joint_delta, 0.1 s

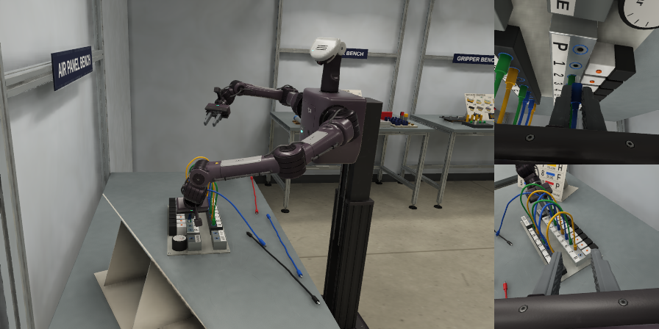R joints 108 95 -99 108 -46 41 -116, 498 -309 346, 44 76 -47, 87 -50 0, 33. L joints 71 37 -84 58 -59 30 27, 610 146 88, 6 -69 -73, 100 9 -1, 12. Torso joints 773. Base. Camera 678 1581 742, -18 -94 -30, -98 17 5

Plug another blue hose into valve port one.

L497499500499503499499488 B500500500
